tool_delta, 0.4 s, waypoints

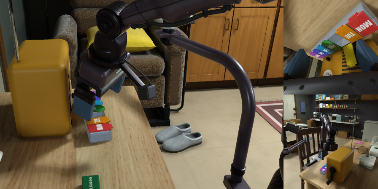R -80 274 577, -22 93 31, -47 18 -86, 94. Camera 333, 1 42 91, 100 -2 0

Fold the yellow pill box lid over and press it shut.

R509493493501509511500
